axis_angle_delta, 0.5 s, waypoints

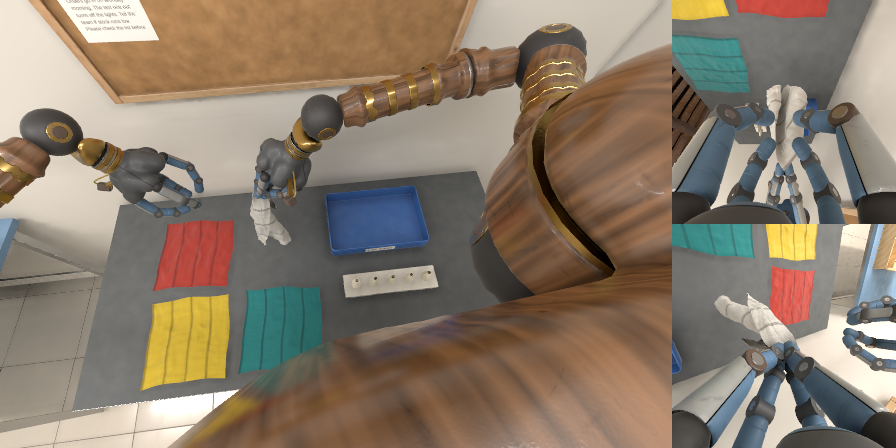R 540 -50 1215, 21 54 -82, 87 28 41, 1, tips 0 -9 182, 10 -1 184, -2 12 184, -11 2 184. L 611 124 1208, -17 -44 -88, 89 31 -33, 40, tips 0 30 179, 30 0 179, 0 -30 178, -29 0 178. Base. Head -28 64. Camera 93 -28 1860, 38 -20 -90, -46 -89 0

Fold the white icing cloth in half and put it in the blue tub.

right position: -0.1 -0.3 0.4; rotation: -0.93 0.37 0.00 9.2; gripper: 0.0; thumb: 0.0 2.8 -1.7; index: -4.2 0.0 -2.6; middle: 0.1 -4.1 -2.7; ring: 4.2 -0.2 -2.6
left position: 0.3 0.6 -5.2; rotation: -0.93 0.37 0.02 12.6; gripper: 4.0; thumb: 0.0 -0.1 0.0; index: 0.0 0.0 0.0; middle: 0.0 0.0 0.0; ring: 0.0 0.0 0.0
